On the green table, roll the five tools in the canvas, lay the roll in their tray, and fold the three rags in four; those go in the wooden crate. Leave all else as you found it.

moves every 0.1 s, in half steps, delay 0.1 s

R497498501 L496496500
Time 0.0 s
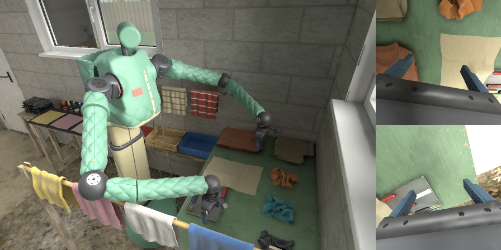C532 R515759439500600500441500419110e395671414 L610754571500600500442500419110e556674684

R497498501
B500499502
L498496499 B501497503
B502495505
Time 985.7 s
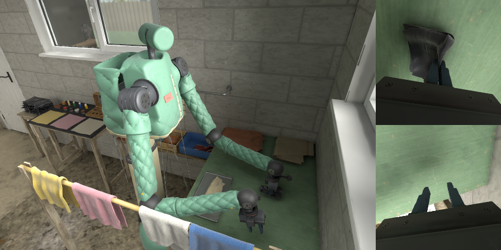C532 R568765419525596490590473465040e436749451 L612789499503600505464506407004e529744593

R504492511499500497500 L502476512498500499500
R505492513e518504510 L503474514496502498500
R506492516 L504472517
R509488519 L504472517498500499500
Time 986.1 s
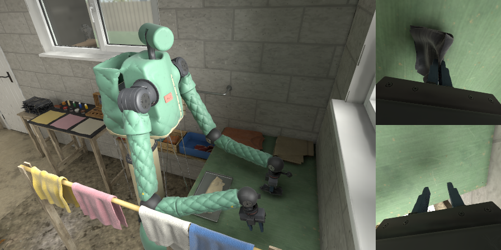C532 R569764420526596490589472465040e436749452 L613785501503600503463504407004e529745595

R509488519 L504472517498498499500
R509490519 L503472519499500497500
R510492517499500497500 L503472519
R510490517 L503472519500500496500
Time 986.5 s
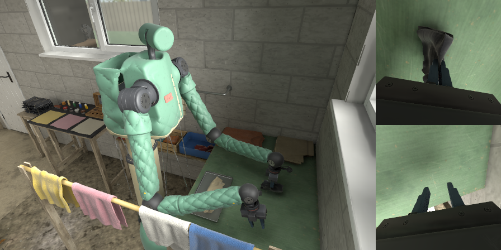C532 R571762424527596490589471465040e439750453 L614780504505600502463504407004e530745598

R510492517 L502472520498500495500
R509490519 L501472522498500495500
R511492520 L501470522500500496500
R511492520 L503470523501500494500e515494515
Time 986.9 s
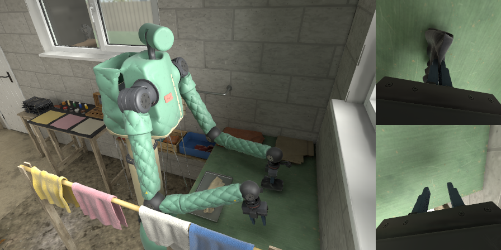C532 R573761427528596489589470465040e440750454 L614774508508600501463504407004e530746601

R511494520499500497500 L503470523501500494500
R512492523 L502472525500500496500
R511492524 L502472527500500496500
R512492523 L503472529500500496500
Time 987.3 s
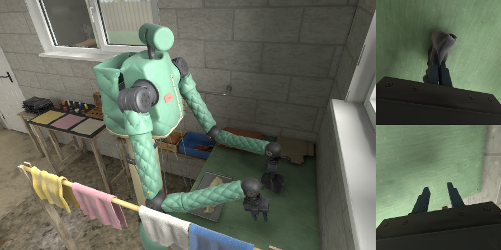C532 R576760431529595489589469465040e442750456 L615769512512599502464506407004e531745606

R511492524e524502515 L503472529501502494500
R511490524 L504472532503502493500
R512490527499500497500 L505474535503500493500
R512490527 L504474537501500494500
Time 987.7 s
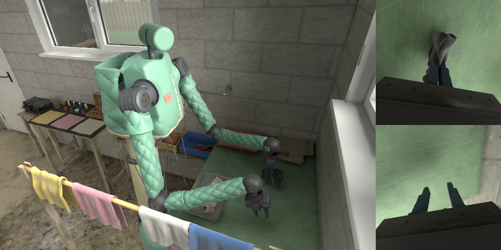C532 R579759435529595489589469465040e445751458 L616764518517599503463509408004e531746611

R513492530 L503474538501500492500
R513490530 L502474542503500493500
R513490532 L503476543503500493500
R511490531498500499500 L503478543503502493500
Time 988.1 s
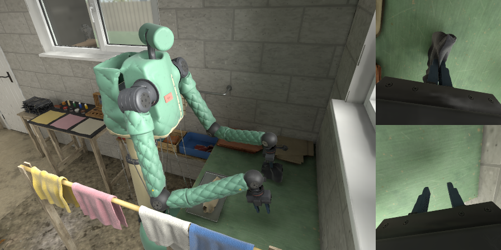C532 R582758442530595488588468466040e449751461 L617758527522597504464512408004e532746619

R508494523 L502484531
L501490513501500498500
hold
hold
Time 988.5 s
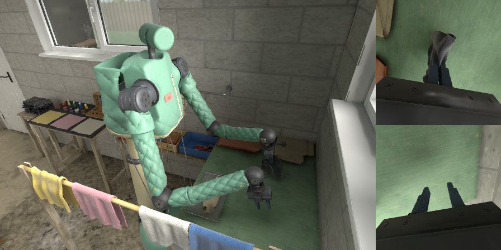C532 R584757445530595488588468466040e450751462 L618756531524597505464514408004e532745623

hold
L497498501
hold
L496498500
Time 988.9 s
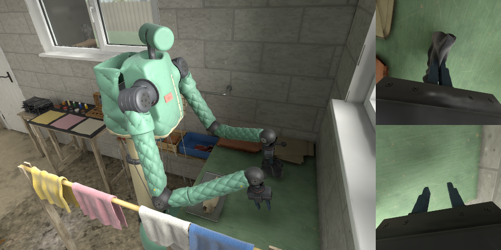C532 R584757445530595488588468466040e450751462 L618757531524597505464514408004e532745623

R497498501 L497498501
L497498501
hold
hold
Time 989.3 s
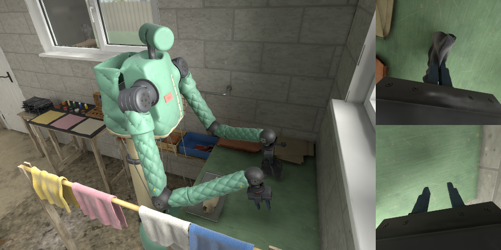C532 R583757445530595488588468466040e450751462 L618757531524597505464514408004e532746623

hold
B497500500
B491500500
B484500500
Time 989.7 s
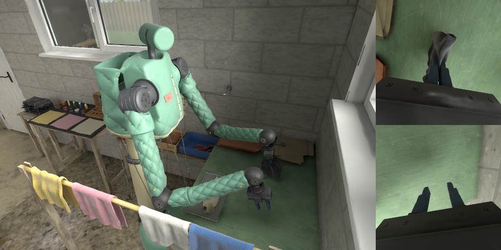C532 R583758445530595488588468466040e448751463 L617757531524597505464514408004e530746623

B476499500
B468499501
B461499501
B454500500
